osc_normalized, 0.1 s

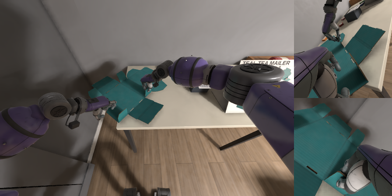R 627 -1 59, 6 -4 -100, 58 81 0, 0, tips 16 37 124, 21 49 125, 4 49 125, -13 48 122. L 435 200 81, 9 -8 -99, -73 67 -12, 27, tips 17 -18 106, 16 -76 108, 6 -43 74, -10 -40 66. Base. Head 0 50. Camera 166 0 522, 64 0 -77, 0 -100 0

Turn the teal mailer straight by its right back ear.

[0.000, 0.000, 0.000, 0.000, 0.000, 0.000, 1.00, 0.000, 0.000, 0.000, 0.000, 0.000, 0.000, 0.000, 0.000, 0.000, 0.000, 0.000, 0.000, 0.000, 0.000, 0.000, 0.000, 0.000, 0.000, 0.44, 0.000, 0.000, 0.000, 0.000, 0.000, 0.000, 0.000, 0.000, 0.000, 0.000, 0.000, 0.000, 0.000, 0.000, 0.000, 0.000, 0.000]
